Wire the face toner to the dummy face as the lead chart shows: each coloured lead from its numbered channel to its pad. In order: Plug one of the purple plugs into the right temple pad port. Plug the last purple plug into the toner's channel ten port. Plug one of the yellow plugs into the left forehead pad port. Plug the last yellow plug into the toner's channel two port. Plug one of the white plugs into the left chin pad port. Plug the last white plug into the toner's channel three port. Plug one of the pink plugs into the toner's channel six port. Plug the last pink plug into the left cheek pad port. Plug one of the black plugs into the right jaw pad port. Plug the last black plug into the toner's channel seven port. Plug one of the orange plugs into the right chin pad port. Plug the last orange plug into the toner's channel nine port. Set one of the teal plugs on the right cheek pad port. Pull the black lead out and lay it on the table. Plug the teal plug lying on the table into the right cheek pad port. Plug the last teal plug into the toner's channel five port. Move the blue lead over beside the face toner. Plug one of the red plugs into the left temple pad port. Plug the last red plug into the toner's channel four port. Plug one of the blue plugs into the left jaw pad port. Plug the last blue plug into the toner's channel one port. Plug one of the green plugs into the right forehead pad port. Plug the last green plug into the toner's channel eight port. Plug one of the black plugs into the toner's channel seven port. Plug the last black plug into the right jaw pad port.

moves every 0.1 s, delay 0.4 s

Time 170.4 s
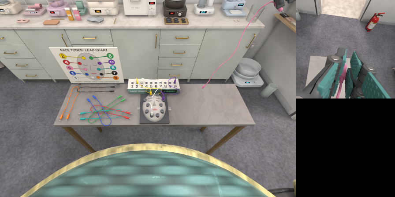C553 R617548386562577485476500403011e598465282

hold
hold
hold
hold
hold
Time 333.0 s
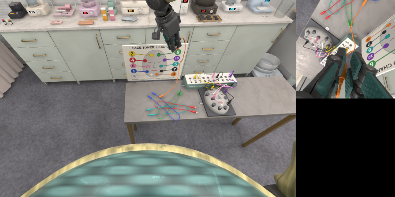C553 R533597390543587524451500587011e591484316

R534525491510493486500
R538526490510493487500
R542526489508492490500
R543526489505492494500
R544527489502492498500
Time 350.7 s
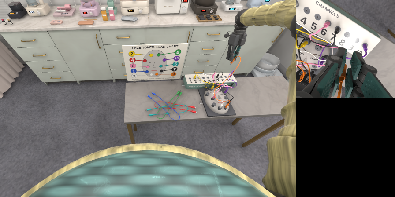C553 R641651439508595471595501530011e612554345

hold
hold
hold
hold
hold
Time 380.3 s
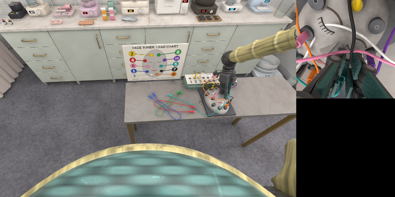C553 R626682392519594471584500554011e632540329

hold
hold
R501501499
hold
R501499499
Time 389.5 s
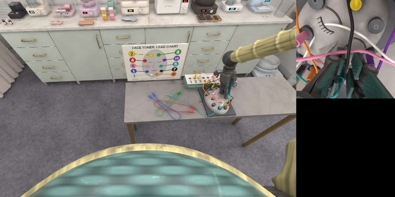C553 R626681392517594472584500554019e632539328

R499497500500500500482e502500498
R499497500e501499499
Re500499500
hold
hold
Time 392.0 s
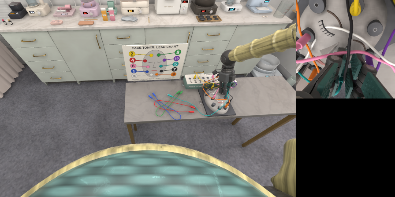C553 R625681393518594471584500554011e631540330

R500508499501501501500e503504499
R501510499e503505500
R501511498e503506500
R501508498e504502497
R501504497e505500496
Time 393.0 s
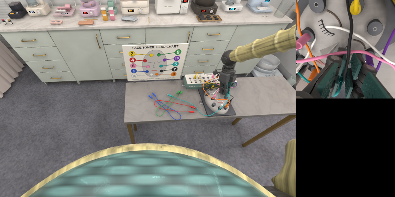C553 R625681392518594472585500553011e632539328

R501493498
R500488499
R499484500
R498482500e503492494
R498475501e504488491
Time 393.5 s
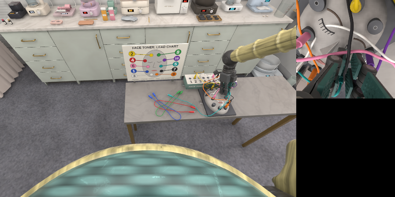C553 R625680392517595472585500553011e632539327

R499469500e503482489
R499470500e501482490
R499476501e500487493
R498483503e498492497
hold
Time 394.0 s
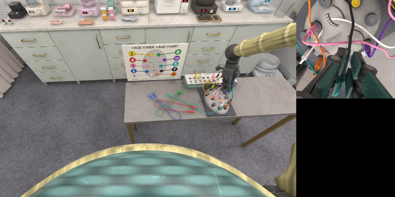C553 R625668392517595472585500553011e634531322

R497495502499499499500
R499500500
hold
R501500499
R501502498
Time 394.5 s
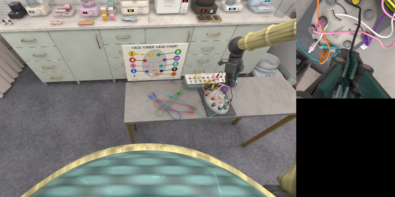C553 R625661392517595472585500553002e635527320

R502506497
R503518496
R503533497e500519510
R501537499e500524512
R500527500
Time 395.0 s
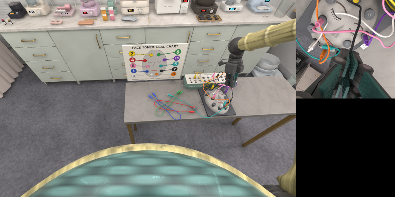C553 R626662392517594472584500554002e635527321

R499515500
R499509499
R499508499
R498509500
R499507501
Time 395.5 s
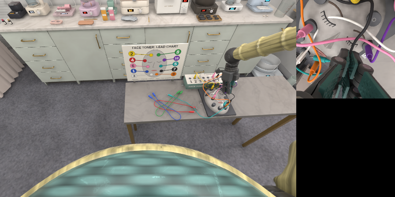C553 R627677391517594471584501554002e634536325

hold
hold
hold
hold
hold
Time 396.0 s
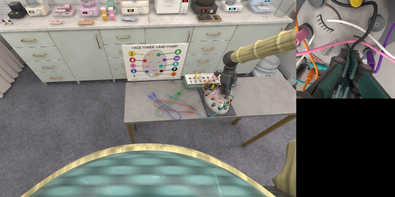C553 R627682391517594472584500554002e633539327

R498503500
R498505500
R498503500
hold
hold
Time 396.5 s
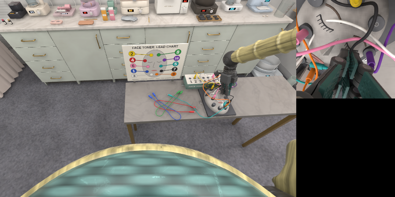C553 R626682391517594472584500554002e633539328

hold
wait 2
R500500500500500500515
hold
hold
R499500500
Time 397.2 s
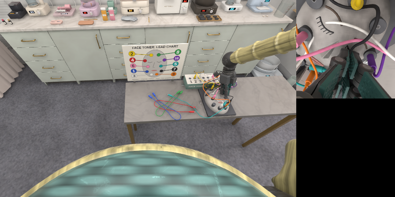C553 R626683391517594472584500554002e632540328

hold
R499498499
R499496499500500500482e503499497
R499496500
R500498500
hold
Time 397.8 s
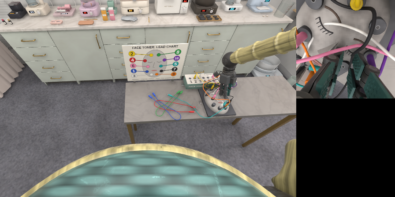C553 R626683391517594472584500554018e632540328

hold
hold
R499502500
R499505500
R499506500
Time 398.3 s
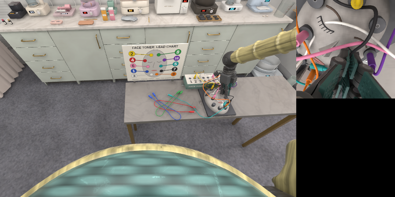C553 R626682391517594472584500554002e633540327

R499506500
hold
R499502500
R499499500
R500496499
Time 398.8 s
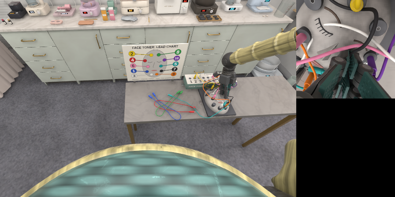C553 R626684391517594472584501554002e632541328

R500496499
hold
hold
R500499499
hold
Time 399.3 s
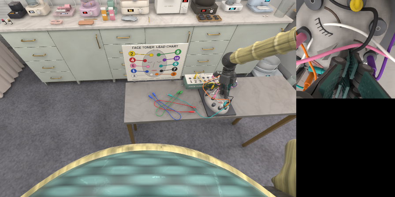C553 R626683391517594472584500554002e632540328

R500500500
R499500500500500500516
R499500500
hold
R499500500
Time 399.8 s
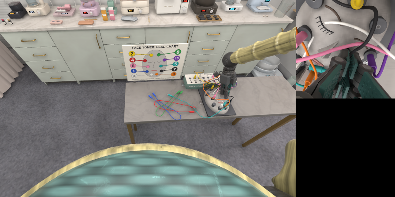C553 R626683391517594472584500554002e632540328

R499499500
R499496500
R499494500500500500482e503497496
R499495499e503498497
Re501499499
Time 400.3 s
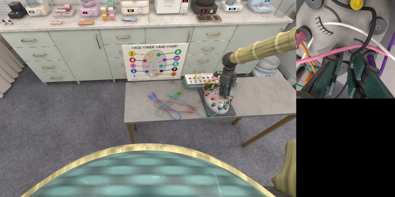C553 R626683391517594472584501554018e632540328

R500499500
hold
hold
hold
R499500500
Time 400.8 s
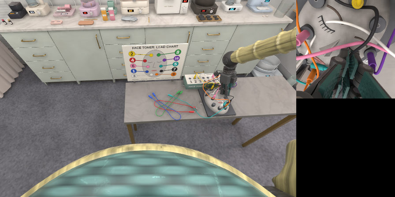C553 R626682391517594472584501554003e633539327

R499501500
R499504501
R498506501
R498505500
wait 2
R501499500
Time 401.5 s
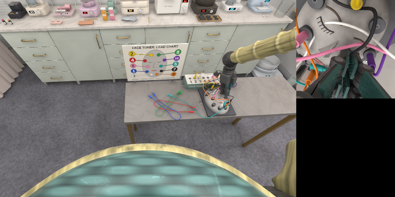C553 R626683392517594472584501554003e632541328

R500499501
R498499501
R499499499
R501499497
R500500498
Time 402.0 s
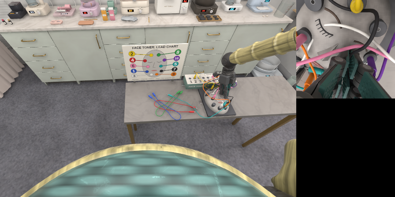C553 R626684392517594472584501554003e632541329

R499500500
R499501501
hold
R500497499e503499497
R500493498e504496495
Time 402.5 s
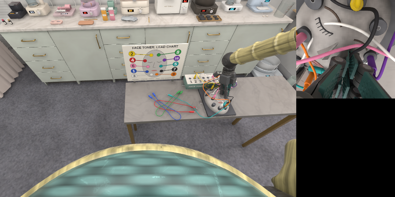C553 R626684391517594472584501554003e632541329

R500494499e502497497
Re501500499
hold
hold
hold
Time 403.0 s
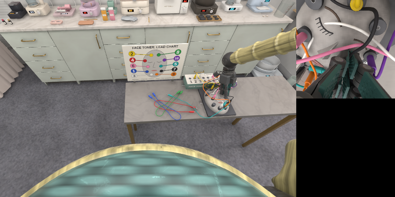C553 R626683391517594472584501554003e633540328

hold
R499500499
R499500499500500500515
hold
R500500500
hold
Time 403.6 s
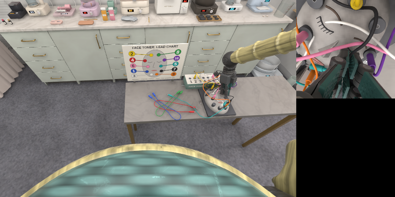C553 R626682391517594472584501554003e633540327

R499499500
R499496500
R499494500500500499482
R499495500
hold
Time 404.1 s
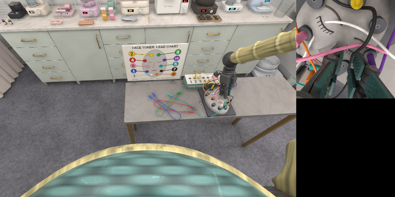C553 R626683391517594472584501554018e633540327

hold
hold
R500499499
hold
hold
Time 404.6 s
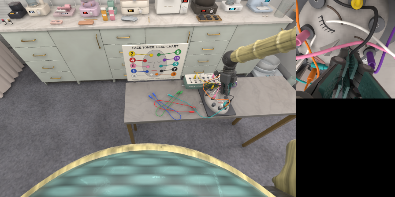C553 R626681391518594472584500554003e633539327

hold
R499500501
R498501502
R498504501
R499506501
R498505500
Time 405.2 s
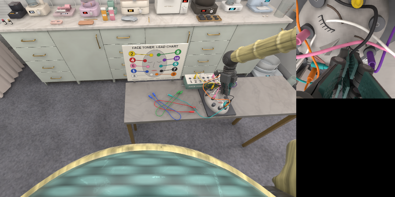C553 R626681391518594472584500554003e633539327

R497502500
R499500501
R501499501
R502499499
R502499497
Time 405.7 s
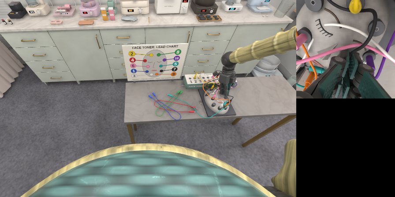C553 R625683392518594472584500554003e631540329

R500499497
R497499498
hold
R499500501
R500502501
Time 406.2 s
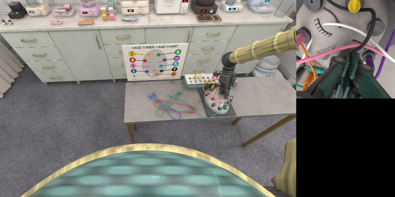C553 R626683392518594472584500554003e632540328

R500503500
R500499499
R500493499e505498495
Re505498495
hold
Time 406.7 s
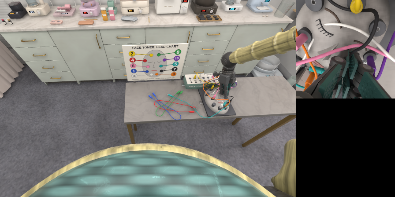C553 R626684392518594472584500554003e631541329

hold
hold
hold
hold
hold
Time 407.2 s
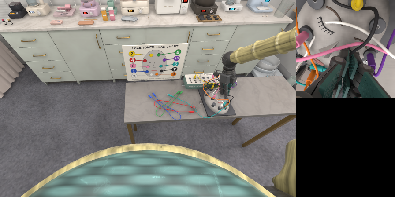C553 R626682391518594472584500554003e633540328

R500501500500500500515
hold
hold
hold
R499498499
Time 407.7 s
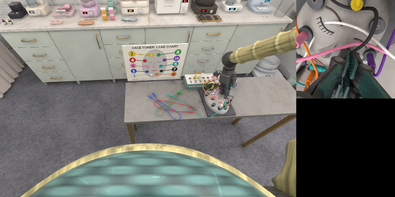C553 R626682391518594472584500554004e633540328

R499496499
R499494500
R499495500
hold
hold
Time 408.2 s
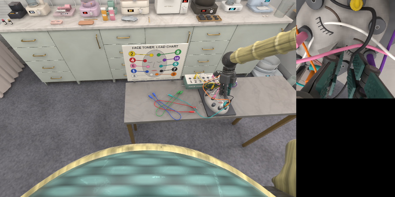C553 R626682391518594472584500554018e633540328

R500499500500500500482
hold
hold
hold
hold
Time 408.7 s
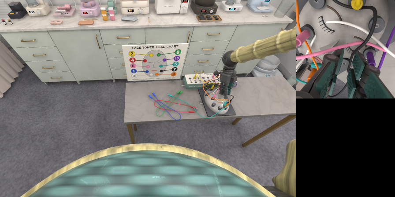C553 R626681391518594472584500554017e633539327

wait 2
R499499500
R499495500
R499490500
R499485500
R499481499
R499474499e505486489
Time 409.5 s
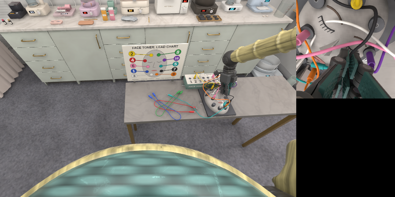C553 R626680391518594472584500554003e633538327

R500469500e506484487
R500471500e504485489
R499478500
R499488500
hold
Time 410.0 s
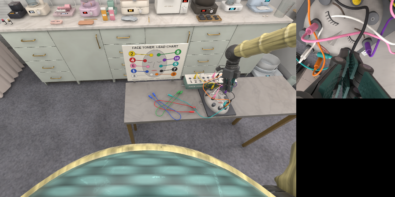C553 R626668391518594472584500554003e634531322

hold
hold
R497502497
R495506494
R496517495
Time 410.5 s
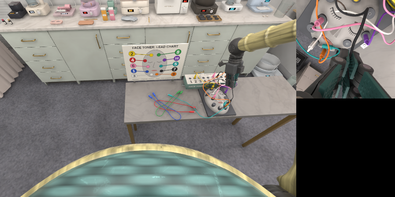C553 R626662391518594472584500554003e635528320

R497526497e499515509
R499529499e500518509
R500526500
R499518499
R499511499501500500500
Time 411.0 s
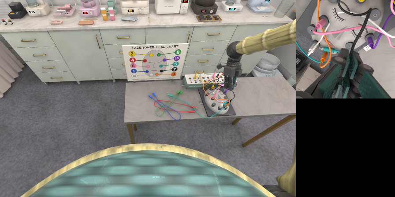C553 R625668390518594472584500554003e634529322

R500505501
R502502502
R503500504
R504500505
R505499507
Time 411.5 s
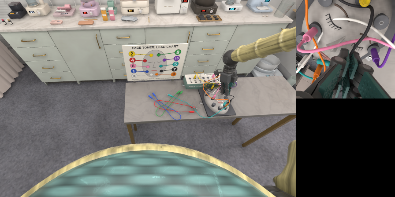C553 R625679390518594472584500554003e633537326

R507499509
R506500507e502505500
R502500502
R499499498
R495498495
